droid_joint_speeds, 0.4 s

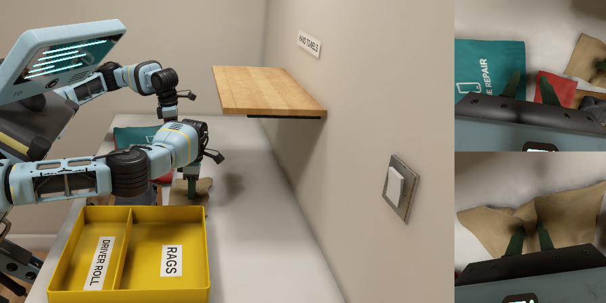R joints 126 -5 -90 59 91 -90 -109, 573 75 14, 0 1 -100, -11 -99 -1, 29. L joints 142 60 -93 110 94 -92 50, 517 311 112, 17 1 -99, 0 -100 -1, 40. Torso joints 278. Base. Camera 529 -1074 661, 12 91 -40, 99 -11 5

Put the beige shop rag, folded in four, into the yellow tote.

[0.00, 0.00, 0.00, 0.00, 0.00, 0.00, -0.01, 0.78, 0.00, 0.00, 0.00, 0.00, 0.00, 0.00, 0.00, 0.63, 0.000, 0.000, 0.000, 0.000]
